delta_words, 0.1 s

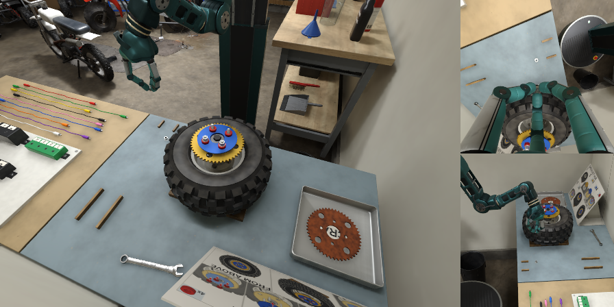R -245 373 583, 0 100 0, 93 0 36, 8, tips 0 -12 152, 11 6 152, -11 7 152. Base. Camera 615, 1 77 64, 100 -1 0

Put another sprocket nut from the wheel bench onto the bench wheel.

R right 29 up 12 near 21 ccw 9 close 8t500508497i490493494m510494494 B500500500
